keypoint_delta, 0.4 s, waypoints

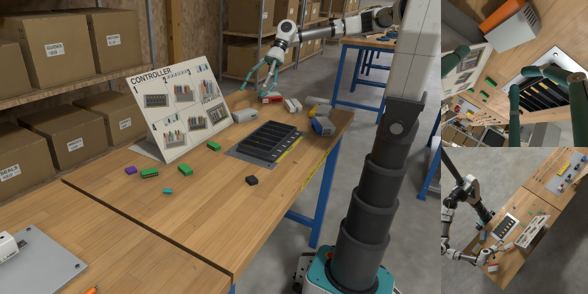R 170 413 1250, -39 78 -48, 85 12 -51, 63, tips 0 -79 204, 15 9 199, -15 9 200. Base. Camera 1398, 1 48 88, 100 -2 0

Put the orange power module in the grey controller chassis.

R499517493513520544469495505t500500500i500500501m500500500 B500500500
